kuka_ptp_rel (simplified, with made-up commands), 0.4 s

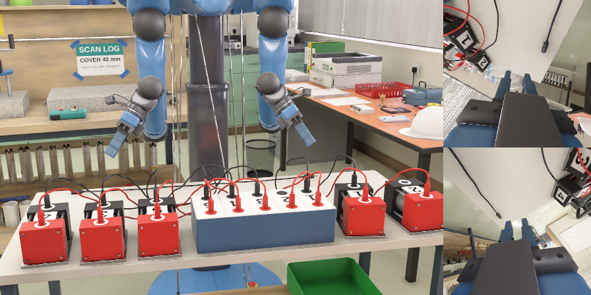R joints 1 -4 138 -36 -108 -104, 411 -348 977, 30 -56 -77, 93 0 36, 22. L joints -18 -10 142 -40 -110 -101, 394 257 972, 40 50 -76, -91 22 -34, 28. Torso joints 657. Base. Camera 1793 -228 1399, -95 14 -29, 15 99 -1

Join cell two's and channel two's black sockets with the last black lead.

R: PTP_REL {A1 7.92, A2 -1.27, A3 -10.25, A4 -6.72, A5 4.03, A6 -8.50}
L: PTP_REL {A1 -8.96, A2 -4.35, A3 -9.15, A4 -9.16, A5 0.17, A6 1.45}
